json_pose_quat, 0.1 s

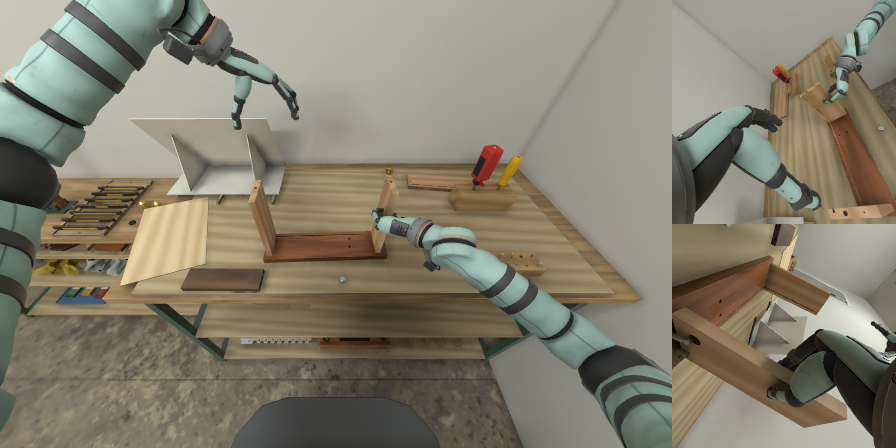R 551 -122 164, 93 4 -36, 1 99 13, 9, tips 8 20 104, 18 41 105, 4 42 105. L 558 128 402, 0 0 -100, -42 91 0, 81, tips 13 14 101, 18 -93 102, 3 -94 103. Base. Head 0 42. Camera 116 0 584, 69 0 -72, 0 -100 0
{"right": {"position": [0.551, -0.122, 0.164], "rotation": [0.562, 0.041, 0.825, 0.050], "gripper": 0.009, "thumb": [0.008, 0.020, 0.104], "index": [0.018, 0.041, 0.105], "middle": [0.004, 0.042, 0.105]}, "left": {"position": [0.558, 0.128, 0.402], "rotation": [0.001, -0.215, 0.977, -0.001], "gripper": 0.081, "thumb": [0.013, 0.014, 0.101], "index": [0.018, -0.093, 0.102], "middle": [0.003, -0.094, 0.103]}, "base": [0.000, 0.000, 0.000], "head": [-0.001, 0.732]}

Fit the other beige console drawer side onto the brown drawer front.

{"right": {"position": [0.551, -0.122, 0.162], "rotation": [0.562, 0.040, 0.825, 0.048], "gripper": 0.000, "thumb": [0.012, 0.052, 0.092], "index": [0.016, 0.021, 0.095], "middle": [0.004, 0.033, 0.100]}, "left": {"position": [0.558, 0.127, 0.402], "middle": [0.004, -0.093, 0.103]}}
